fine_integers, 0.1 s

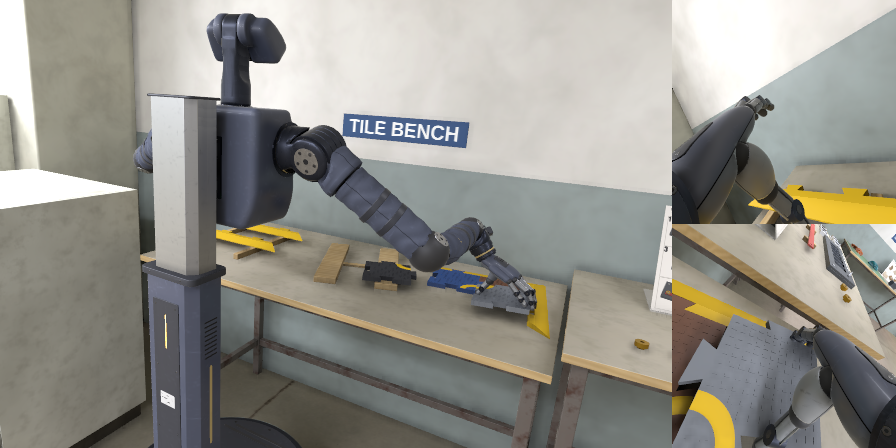R 477 -616 35, 6 -7 -100, -11 -99 6, 96, tips 16 -29 114, 21 117 118, 5 120 117, -12 124 110, -28 110 98. L 578 319 183, 75 14 -65, -55 -42 -72, 96, tips 15 36 107, 21 -130 107, 4 -130 109, -12 -131 104, -31 -125 83. Base. Camera -822 -770 530, 85 46 -24, 49 -87 6
47710,-61647,3537,30710,-1644,914,9600,1625,-2859,11386,2107,11664,11774,471,12005,11701,-1192,12402,11040,-2813,11017,9826,57809,31865,18324,-20998,12425,-8513,9600,1502,3616,10657,2149,-12974,10726,421,-12992,10851,-1237,-13087,10407,-3106,-12525,8311,0,0,0

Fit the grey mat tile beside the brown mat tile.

47698,-61562,3665,30710,-1633,946,9600,1274,-1242,12063,2015,8861,12560,493,10727,12044,-1190,11617,11430,-2814,11060,9786,57793,31904,18315,-21000,12424,-8519,9600,1495,3619,10655,2145,-12973,10730,416,-12983,10857,-1225,-13102,10387,-3102,-12538,8309,1,0,-1
